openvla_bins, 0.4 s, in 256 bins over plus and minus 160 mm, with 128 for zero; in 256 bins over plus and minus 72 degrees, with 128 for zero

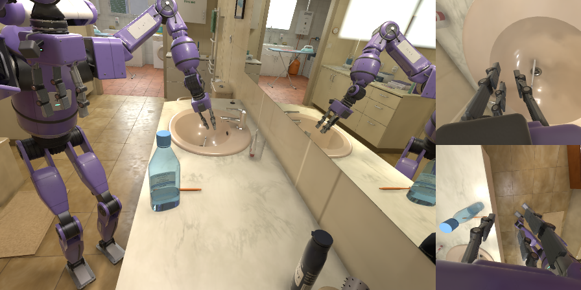R -364 -94 557, -9 87 49, -98 -17 11, 60. L -41 -110 1218, 31 76 57, -95 29 13, 27. Camera 1413, 9 -87 -49

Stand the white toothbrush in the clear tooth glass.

128 128 128 128 128 128 120 105 113 182 127 127 141 54
